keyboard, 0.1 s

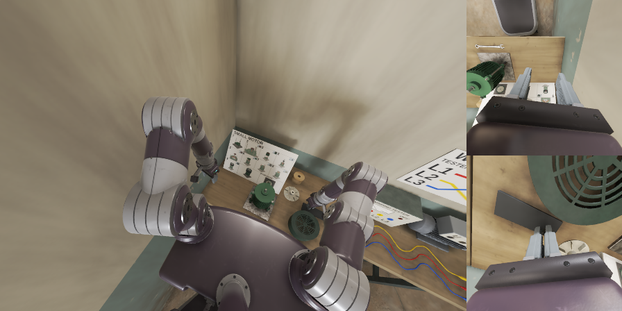R 459 939 273, 1 100 1, -99 1 -16, 9. L -113 687 344, 0 100 0, -78 0 62, 50. Base. Camera 986, 0 83 56, 100 0 0

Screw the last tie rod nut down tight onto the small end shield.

R> a8 r11 w2 q4 x9
